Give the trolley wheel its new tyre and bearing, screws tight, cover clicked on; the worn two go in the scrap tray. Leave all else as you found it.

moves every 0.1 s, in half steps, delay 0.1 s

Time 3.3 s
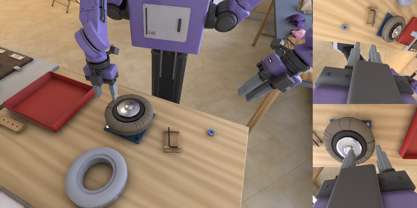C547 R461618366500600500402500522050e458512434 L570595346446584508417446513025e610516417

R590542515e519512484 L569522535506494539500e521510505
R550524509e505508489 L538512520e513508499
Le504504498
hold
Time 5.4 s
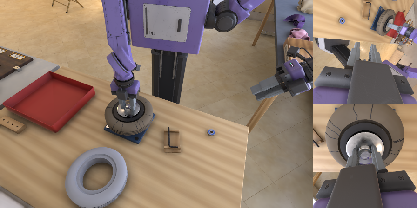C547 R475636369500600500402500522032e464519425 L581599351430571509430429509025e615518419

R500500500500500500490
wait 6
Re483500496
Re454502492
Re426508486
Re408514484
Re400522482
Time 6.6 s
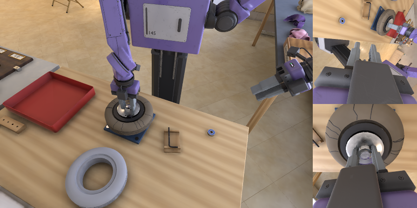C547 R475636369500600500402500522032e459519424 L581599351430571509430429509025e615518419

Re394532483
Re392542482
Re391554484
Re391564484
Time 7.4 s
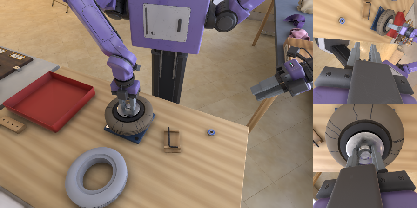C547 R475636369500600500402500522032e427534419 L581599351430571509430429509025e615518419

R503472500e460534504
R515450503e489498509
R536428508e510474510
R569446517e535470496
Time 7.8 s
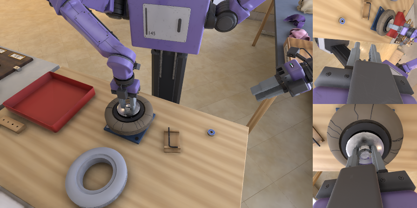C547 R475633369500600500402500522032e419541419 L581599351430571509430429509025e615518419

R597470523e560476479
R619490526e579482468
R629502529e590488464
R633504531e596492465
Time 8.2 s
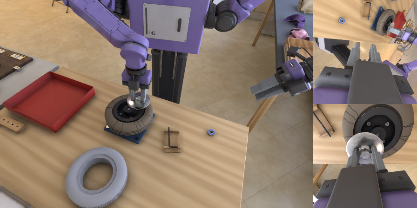C547 R488626372500600500402500522032e426537417 L581599351430571509430429509025e615518419

R632508533e597498468
R623526531e597508468
R609550526e592522468
R576582520e573540466
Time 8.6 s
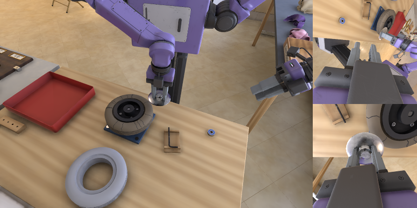C547 R509627376499600500402499522032e442536411 L581599351430571509430429509025e615518419

R543608511e556554466
R518626506e540564468
R506630502e532570469
R500608500e517568473
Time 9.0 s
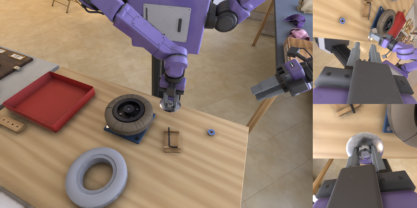C547 R519642379500600500402499522032e452544406 L581599351430571509430429509025e615518419

R497580500e508552481
R497546500e504536488
R497524500e501516496
hold
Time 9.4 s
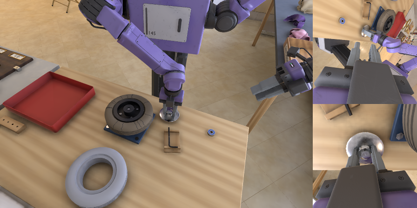C547 R519657379500600500402500522032e455553403 L581599351430571509430429509025e615518419

hold
hold
R499502502502500501518
hold
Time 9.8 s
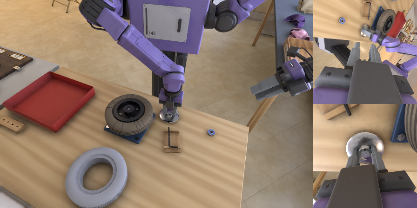C547 R519658379500600500402501522032e455553403 L581599352430571509430429509025e615518419

hold
R498498499
hold
hold
R500500500
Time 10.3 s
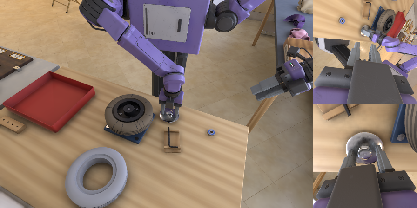C547 R519658379500600501402500522050e455553402 L581599351430571509430429509025e615518419

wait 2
R500482500
R500462500
R499428494e481460513
R498404486500498500500e476454517
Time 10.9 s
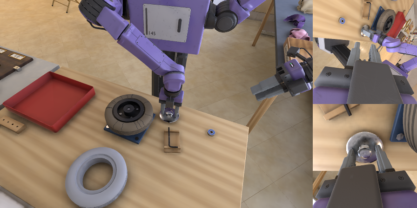C547 R519656379500600500402500522050e455552403 L581599351430571509430429509025e615518419

R497412453500490500500e479476509
R494436419500484500486e490508497
R492468388500478500500e502538487
R489492374500476500500e517558480
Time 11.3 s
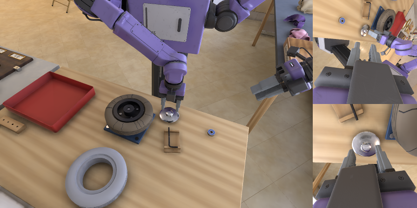C547 R518642373500600500402500518048e451548404 L581599352430571509430429509025e615518419

R491520383500476500500e525572479
R492540398500480500500
R493540434500486500500
R495526462
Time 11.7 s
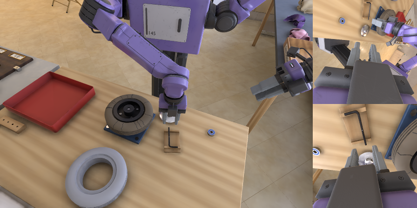C547 R517643355500600501400500506036e455558401 L581599351430571509430429509025e615518419

hold
hold
R500502500497500500500
hold
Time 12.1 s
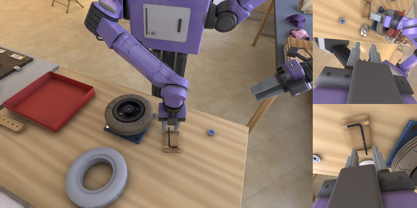C547 R516647350500600501400500502036e457562400 L581599351430571509430429509025e615518419

hold
hold
R500532500500502500500
R501560498500504500500
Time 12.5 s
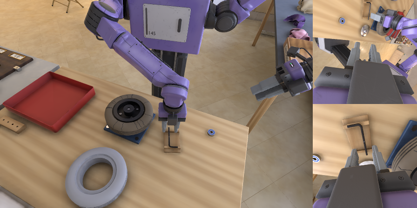C547 R517647350500600500400500502036e457562401 L581599351430571509430429509025e615518419

R501570498
R501556498
R500534500
hold
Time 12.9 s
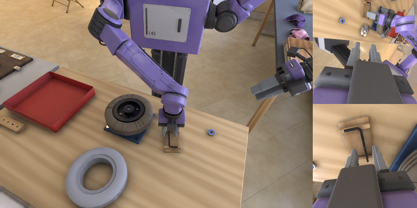C547 R517656350500600500400500504036e459567400 L581599351430571509430429509025e615518419

hold
hold
hold
R500500500500500500464
hold
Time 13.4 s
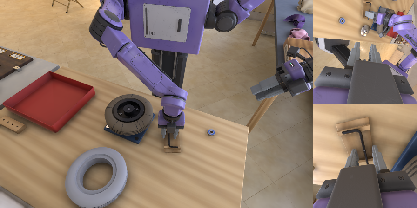C547 R517658350500600500400500504036e459568400 L581599351430571509430429509025e615518419

hold
hold
hold
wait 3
R500454500e485476504
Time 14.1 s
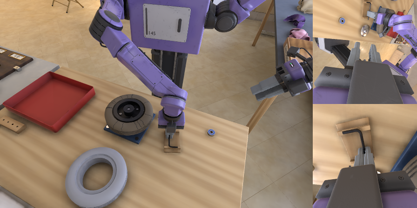C547 R517658350500600500400500504005e459568400 L581599351430571509430429509025e615518419

R499408502498498499500e477450505
R496374502492484497500e457428511
R494372508482466494500 L492500504
R488396516468436489500 L456504510e461480492
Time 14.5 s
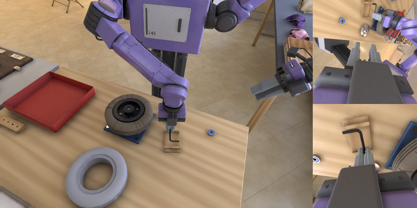C547 R516645350501600498400501500005e456562400 L581599351430571509430429509025e615518419

R486424522454410485500 L414512520e426462486
R486444530446392479500e358480536 L381518525e416460487
R487450535444384472500e344514543 L363520530e427468492
R493452541448382460500e335556552 L359520532e440478494
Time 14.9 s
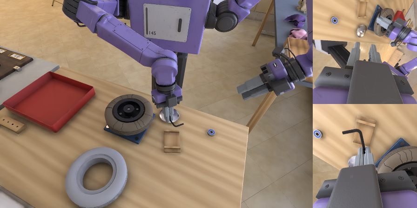C547 R514632353515596478411504454005e440552404 L568601354430571509430429509025e607514418

R496452546456382451500e338592561 L361520533e447482494
R497452549461382445500e360624565 L361520533
R491454547466388444500e390630564 L359520532
R488468533474418457500e432602547 L359520532e461498482
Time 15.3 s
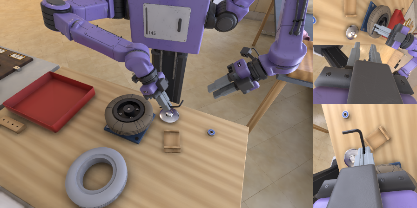C547 R514625361554582479459504409005e415563413 L546604359430571509430429509025e597511417

R492482519484452474500e466562527 L365518531e466502478
R499492509 L402514523
hold
hold
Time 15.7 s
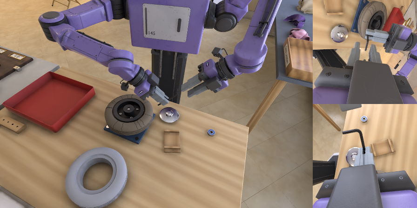C547 R513622364570571490486500401005e407576418 L527607363430571509429430509025e591510414

hold
L497498500
hold
hold
hold
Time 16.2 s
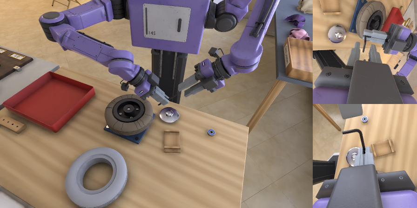C547 R513622364570571490487500401005e407576419 L525607363430571509430429509025e591510413

L468532504
L439560510
L431568510
L445552508
L469530505
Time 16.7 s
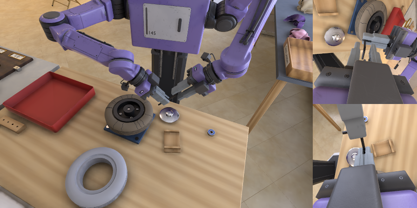C547 R513622364570571490487500401005e407576419 L519614364430571509430429509025e588513407

hold
hold
hold
hold
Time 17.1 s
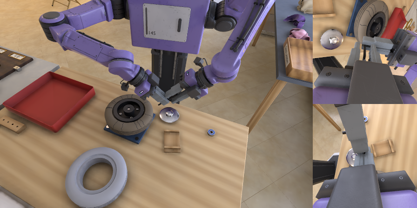C547 R513622364570571490487500401005e407576419 L515617365430571509430429509025e587515404

L498500499500500500475
hold
hold
hold
